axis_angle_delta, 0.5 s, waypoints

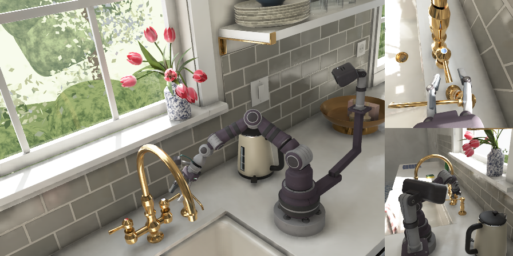R 291 295 125, 25 61 -75, 95 0 31, 41. Camera -644 819 867, 75 -50 -42, -60 -79 -13

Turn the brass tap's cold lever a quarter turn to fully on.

position: -0.9 0.6 -0.5; rotation: 0.21 0.37 -0.91 10.9; gripper: 0.8
